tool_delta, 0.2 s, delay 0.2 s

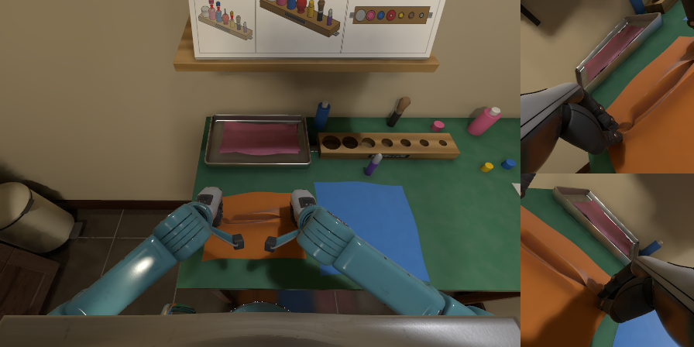R 89 570 233, 0 100 2, 2 -2 100, 0, tips 16 45 121, 21 55 126, 4 57 123. L -107 569 239, 0 100 2, 0 2 -100, 0, tips 18 -33 124, 21 -47 124, 4 -45 124. Base. Head 0 57. Camera 1361, 0 84 54, 100 0 0

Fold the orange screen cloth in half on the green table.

R500502467496500500500t504527486i497472486m500494498 L500491469504500501500t502466484i496523487m502510494 B500500500 E501500
